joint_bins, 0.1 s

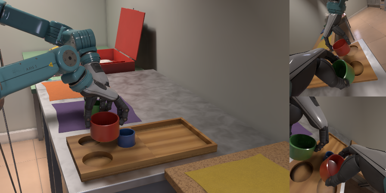R joints 55 57 -57 111 50 -62 42, 512 -238 123, -2 11 -99, 98 20 0, 77, tips 15 0 125, 22 92 126, 4 92 125. L joints 72 6 -76 82 58 -59 24, 484 -120 123, -10 -8 -99, -62 78 0, 63, tips 16 -5 125, 21 -82 125, 5 -83 125. Torso joints 333. Base. Camera 531 -1091 498, 10 94 -34, 99 -11 0

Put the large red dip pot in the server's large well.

128 128 128 128 128 129 128 165 128 128 128 128 128 128 128 128 128 128 127 128 127 128 128 128 128 128 128 128 128 128 128 128 128 128 128 123 120 126
